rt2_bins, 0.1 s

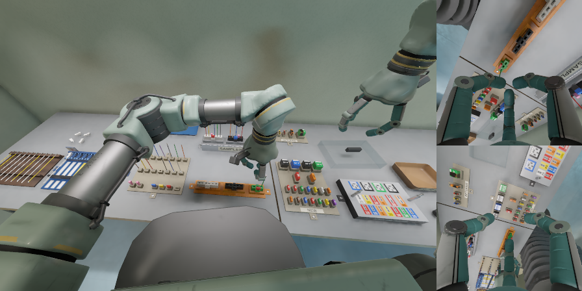R 395 -427 289, 0 0 -100, -93 36 0, 58, tips 0 -37 146, 32 19 147, -32 18 147. L 363 -156 147, 0 -4 -100, 55 83 -4, 14, tips 0 15 132, 13 -8 133, -13 -7 132. Base. Camera 104 -12 567, 67 -6 -74, -9 -100 0

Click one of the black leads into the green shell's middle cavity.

0 128 128 128 128 128 128 151 128 128 128 128 128 128 128 128 128 133 145 128 128 128 128 230 128 128 128 128 128 128 128 128 128 128 128 128
